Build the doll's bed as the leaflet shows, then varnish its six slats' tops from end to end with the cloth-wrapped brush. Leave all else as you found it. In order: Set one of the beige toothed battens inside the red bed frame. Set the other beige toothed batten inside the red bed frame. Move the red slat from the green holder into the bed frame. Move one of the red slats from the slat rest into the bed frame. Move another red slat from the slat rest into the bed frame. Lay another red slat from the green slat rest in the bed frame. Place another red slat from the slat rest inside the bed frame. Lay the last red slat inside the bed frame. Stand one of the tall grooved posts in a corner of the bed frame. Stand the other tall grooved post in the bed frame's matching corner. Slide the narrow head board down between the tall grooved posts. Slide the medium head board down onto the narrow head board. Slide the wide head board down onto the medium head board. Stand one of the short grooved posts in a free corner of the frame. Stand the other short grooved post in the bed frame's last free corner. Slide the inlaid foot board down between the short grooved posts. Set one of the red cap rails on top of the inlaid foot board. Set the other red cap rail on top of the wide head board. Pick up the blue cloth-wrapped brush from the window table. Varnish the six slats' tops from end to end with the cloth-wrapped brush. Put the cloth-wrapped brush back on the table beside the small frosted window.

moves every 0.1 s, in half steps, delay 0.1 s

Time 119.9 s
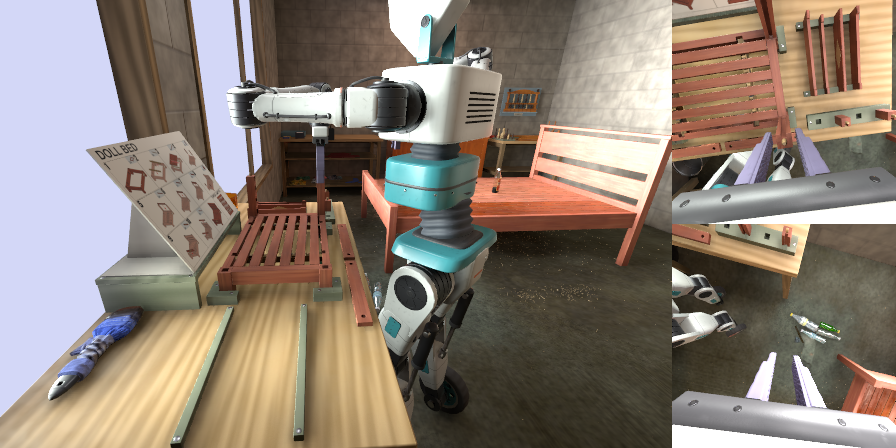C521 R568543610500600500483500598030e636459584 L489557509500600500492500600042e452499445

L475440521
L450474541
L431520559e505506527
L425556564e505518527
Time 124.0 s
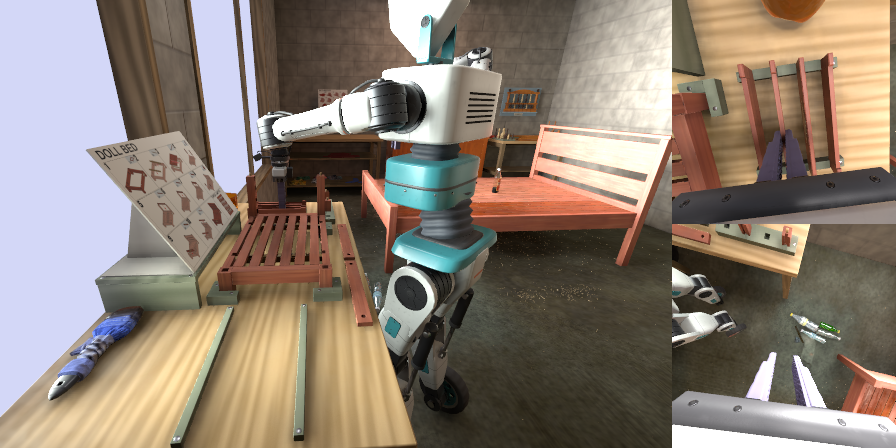C521 R568543610500600500483500598030e636459584 L449593543500600501492499600007e461515469

L506412485
L510410478
L516410468
L521408456
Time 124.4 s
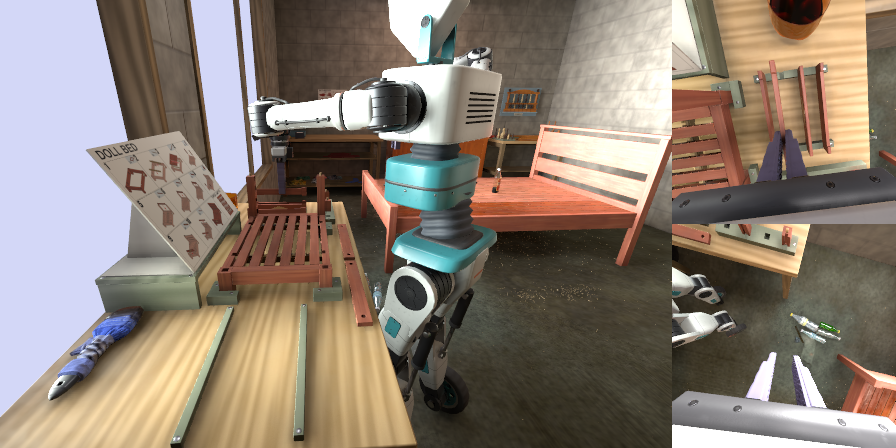C521 R568543610500600500483500598030e636459584 L451574539499600501492499600007e458506464

L526410441
L531414428
L535418417
L539422414497500497500
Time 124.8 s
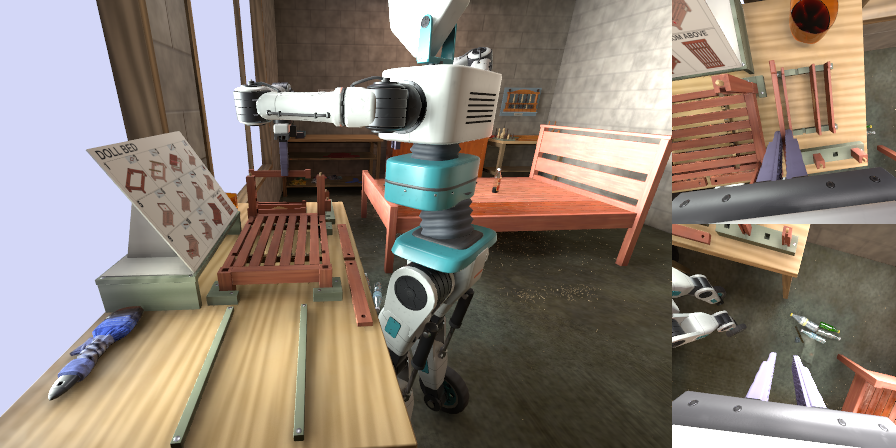C521 R568543610500600500483500598030e636459584 L457554525499600501492499600007e453498452

L537436418
L533458429
L521494455499500497500
L510522480
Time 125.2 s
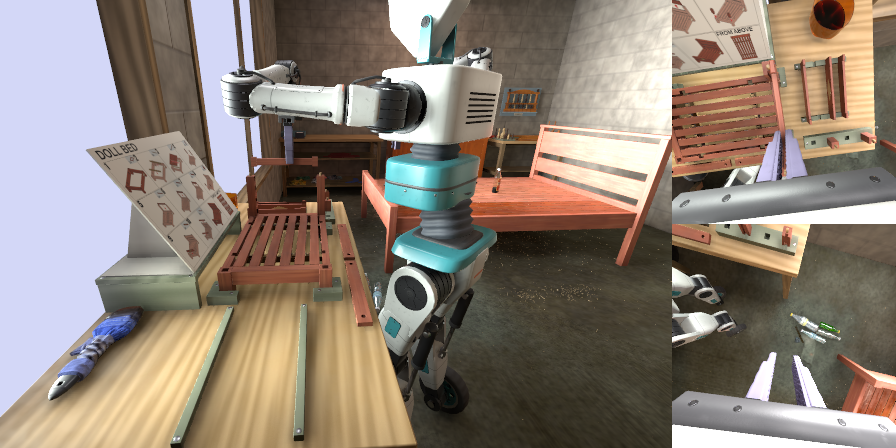C521 R568543610500600500483500598030e636459584 L464542509500600501492499600007e451493438

L502524494
hold
hold
hold
hold
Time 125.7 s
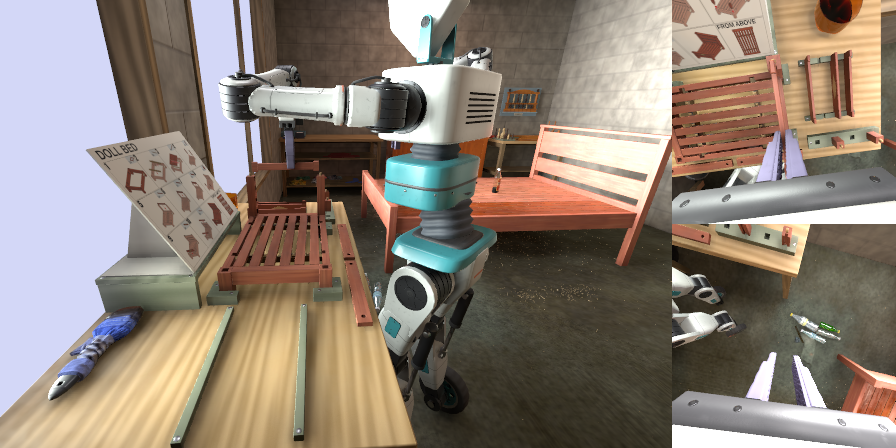C521 R568543610500600500483500598030e636459584 L465546507501600500492500600007e451495435

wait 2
L499506502
L499514502
L499518502501500503500
L500518500
L498518499
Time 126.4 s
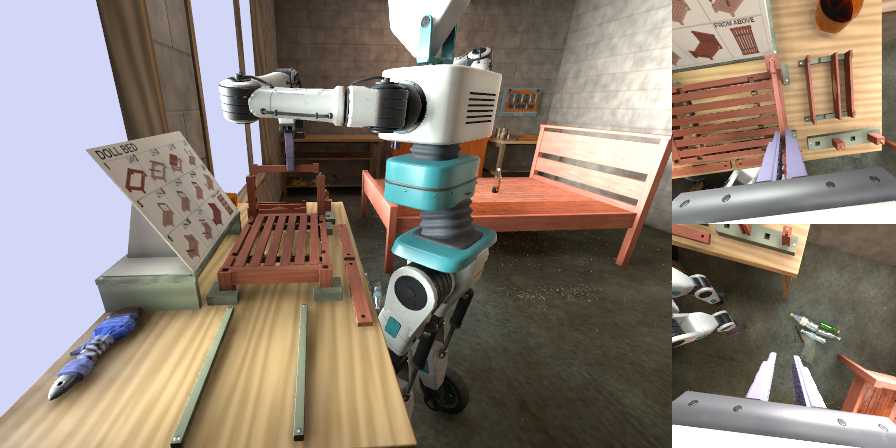C521 R568543610500600500483500598030e636459584 L465548508500600501492499600007e451496435

L498524499
L500538500
L500554500e500514496
L500566500
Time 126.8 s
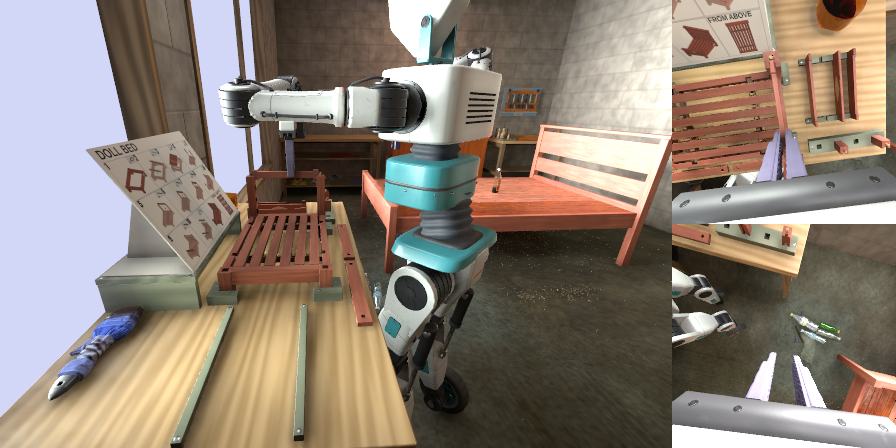C521 R568543610500600500483500598030e636459584 L465554508500600501492499600007e451498434

L500570500
L502574501
L502574501
L500566500
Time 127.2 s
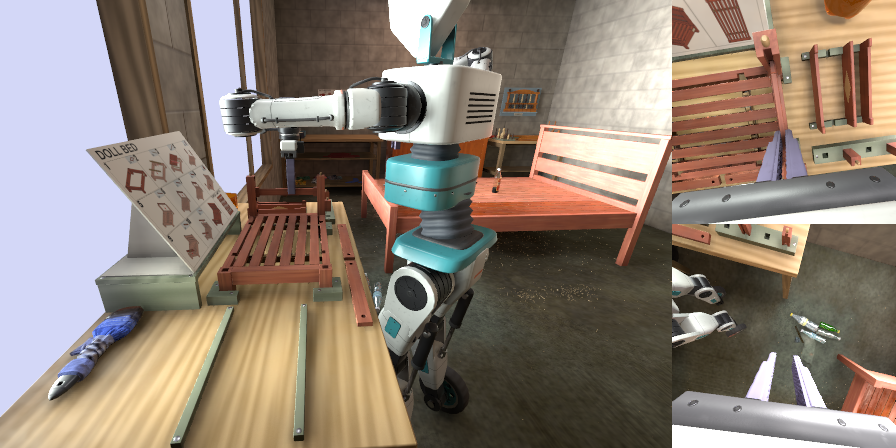C521 R568543610500600500483500598030e636459584 L465567508500600500492499600007e451504434

L500556500
L500542500
L500526500
L500512500
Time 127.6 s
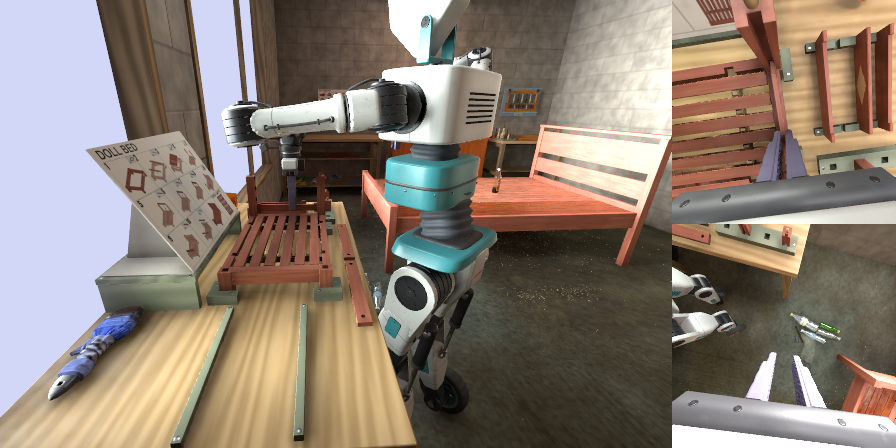C521 R568543610500600500483500598030e636459584 L465582508500600501492499600007e452509434

L500504500
hold
hold
R500500500500500500496 L500502500500500500517
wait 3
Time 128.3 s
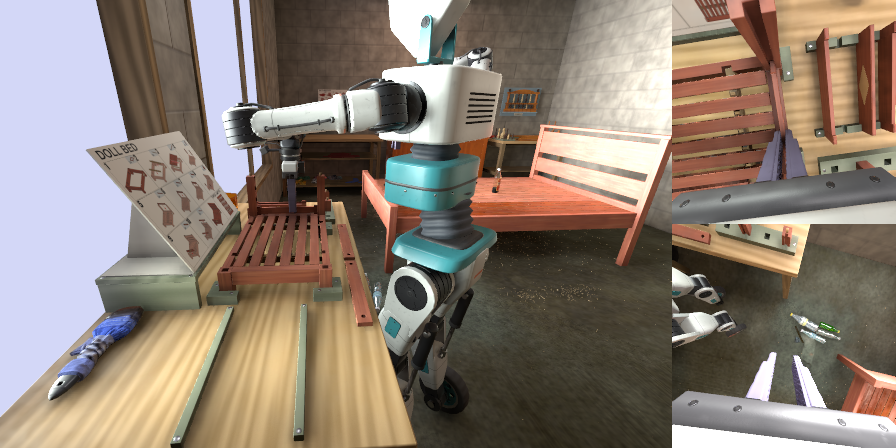C521 R568543610500600500483500598029e636459584 L465583508500600501492499600007e452510434

hold
hold
R504498495500504500500 L500488500
R512494485500510500500 L500468500
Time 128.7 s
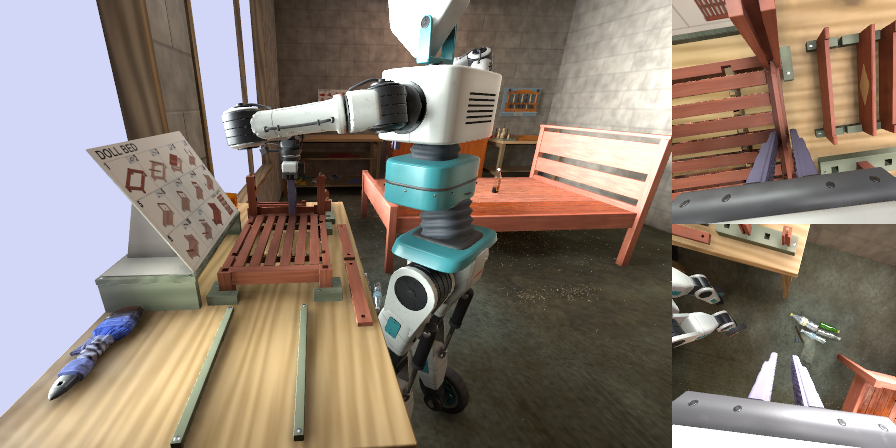C521 R568543610500600500483500599026e636459584 L465584508500600501492499600024e452510434

R524502471500518500500 L493448491500496500500
R536520456500528500500 L482434474500490500500
R546536445500538500500 L467428458500484500500
R559546439500546500500 L454430440498476499500
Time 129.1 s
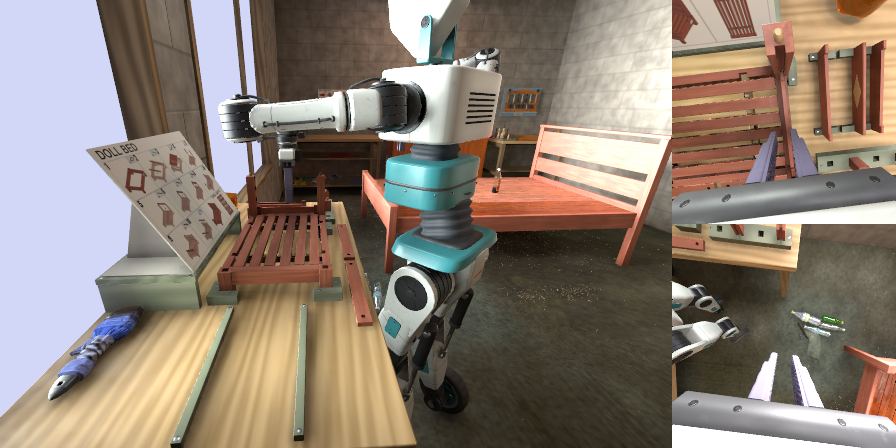C521 R574546603500600501500499600026e643460581 L462572504500600501487499599024e451506430

R567550446500550500500 L447432431498474499500
R572550461498548499500e567534470 L447434431500474500500
R577550476498548499500e552494453 L449436432498474499500
R585548491499548497500e536464443 L448436429498474499500
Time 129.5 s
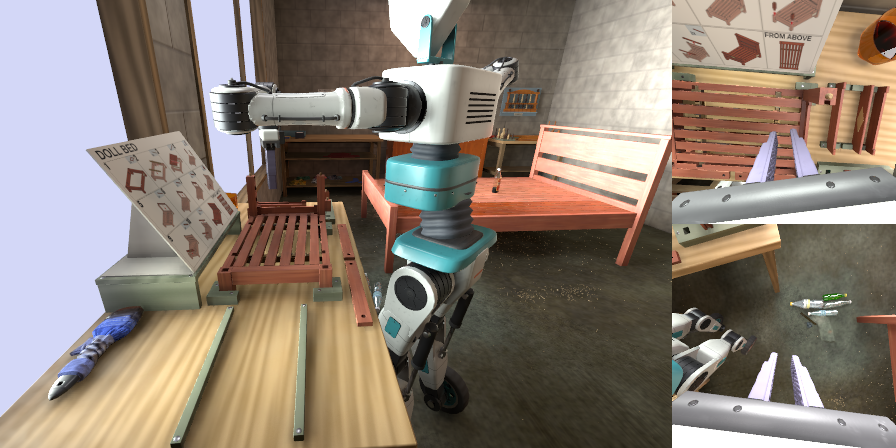C521 R587555593499600500531500595026e658468576 L452558491500600501470499595024e453500416

R587544503499544497500 L449438432498474499500
R574540507501536498500 L456446441498478499500
R557536507501528498500 L464460454497482501500
R535534504499518497500 L474484467497488501500
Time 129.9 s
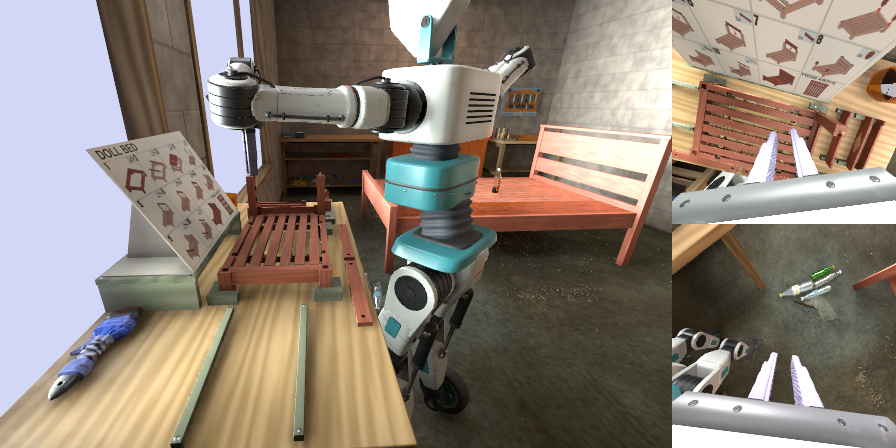C521 R605566592499600501562500578026e664461564 L440544476500600501451500587024e456496405

R516526502 L484500481500492500500
R506514500500502500500 L492504493500496500500
hold
hold
